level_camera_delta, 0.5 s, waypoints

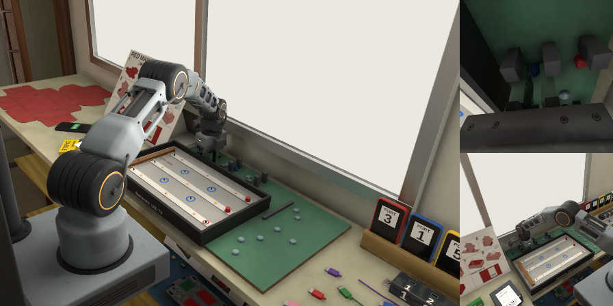R -24 671 1216, 0 100 0, 72 0 69, 14. Base. Camera 698, 3 47 88, 100 -6 0

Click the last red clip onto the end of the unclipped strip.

R528495471500500500486 B500500500
